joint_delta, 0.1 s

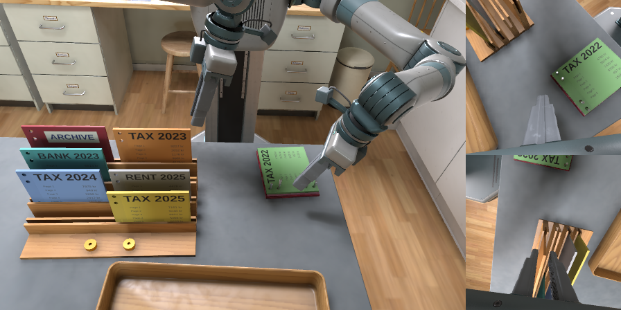R joints 111 18 -96 94 -77 103 -24, 601 -95 1032, 6 -26 -96, 99 12 2, 20. L joints 81 33 -70 83 98 -90 114, 675 130 913, -7 -37 -93, -90 41 -10, 0. Torso joints 609. Base. Camera 1159 -50 1479, -71 4 -71, 1 100 5

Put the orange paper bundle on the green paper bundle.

R544459411455533513510500 L500500500499500500500501 B500500500
